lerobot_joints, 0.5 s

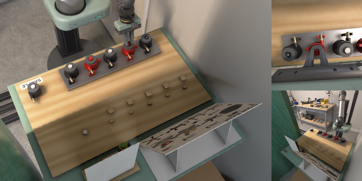R joints -5 10 16 126 -15 32 33, 453 126 890, 24 0 -97, -1 -100 0, 17. Torso joints 422. Camera 1214 -358 1988, -41 30 -86, 49 87 7
{"j1.pos": -4.9, "j2.pos": 10.5, "j3.pos": 15.8, "j4.pos": 125.9, "j5.pos": -14.9, "j6.pos": 31.8, "j7.pos": 32.6, "grip.pos": 15, "t1.pos": 422.0}

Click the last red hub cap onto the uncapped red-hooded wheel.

{"j1.pos": -5.5, "j2.pos": 11.6, "j3.pos": 15.3, "j4.pos": 126.4, "j5.pos": -16.1, "j6.pos": 30.3, "j7.pos": 33.7, "grip.pos": 6, "t1.pos": 421.9}
